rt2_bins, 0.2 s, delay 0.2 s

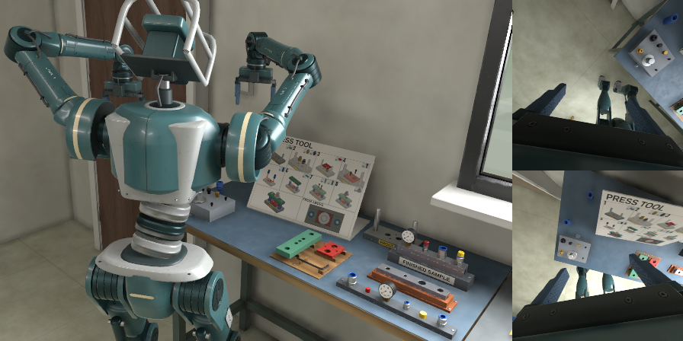R 529 -142 1209, 0 0 -100, 0 -100 0, 110. L 365 269 1160, 0 0 -100, 0 -100 0, 110. Base. Camera -1136 -439 1597, 92 16 -36, 18 -98 5

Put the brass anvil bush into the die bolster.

0 123 152 102 128 128 114 119 128 128 128 128 128 128 0 128 128 128
